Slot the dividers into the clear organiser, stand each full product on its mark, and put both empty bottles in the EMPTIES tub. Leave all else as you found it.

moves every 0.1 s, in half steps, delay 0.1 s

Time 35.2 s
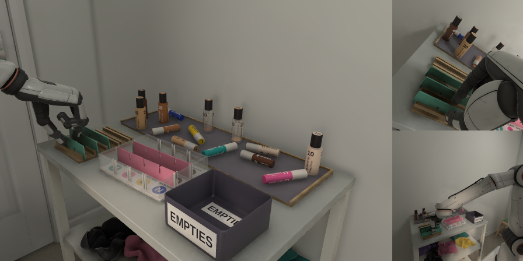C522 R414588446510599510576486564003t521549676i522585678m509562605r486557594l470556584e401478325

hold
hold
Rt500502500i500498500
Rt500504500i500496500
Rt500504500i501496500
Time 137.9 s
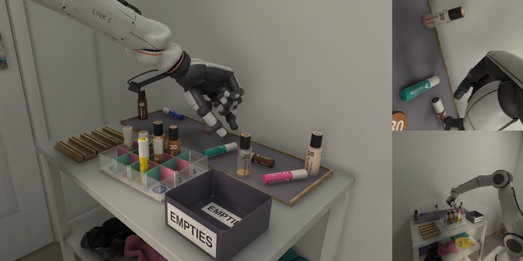C522 R522577436555577468550500587023t521536676i522598678m509562606r486557594l470555584e424485344

R540524514487520478500t500499500i500501500m500501500r500500501l500500501
R532528511489516480500t500503500i500497500m500500499r500500499l501500500
R527530507489512485500t501507499i501493499m500500496r500500496l500501497
R516526502494508489500t501511498i501489498l501501496
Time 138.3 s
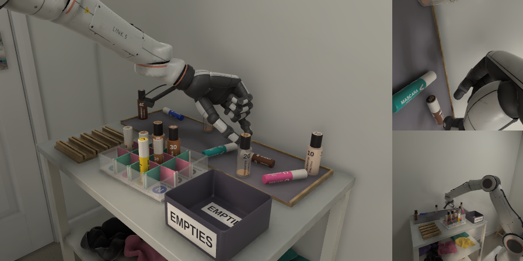C522 R530582438559567455561501580017t522540676i522594677m509562603r486557592l470556583e429493356

R508520501t499498501i499502501m500500503r500500502l500500501
R503510499499500497500t499493502m500500503r500500503
Ri499506501m500500503r500500503
Rm499500502
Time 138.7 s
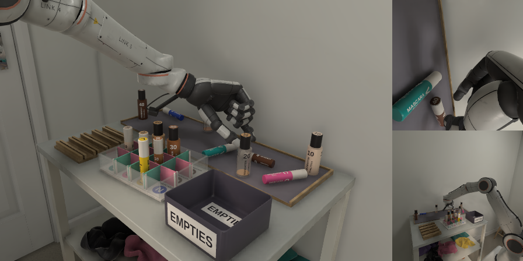C522 R531585438560564453562500579020t521537677i522596678m509562605r486557594l470556584e430495358

Rt500499500
R499500497m500500501
R499506497500502500500
R498514499500504500500t500503500i499499500
R497528501500504500500t500509500i500493500
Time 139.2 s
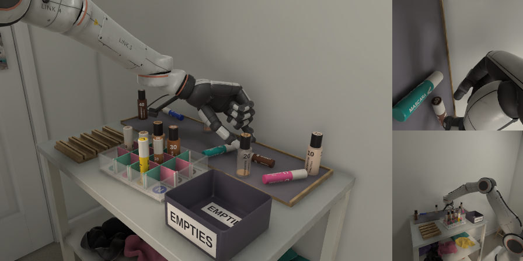C522 R531588438559564452563500578018t521539677i521595678m509561606r486557594l470556584e430496359

R497536501t500511500i500489500
R498532499501502498500t500503499i500497499m500500499
R499518497t500501500i500499500m499500500
R499510497t500499500i500499500
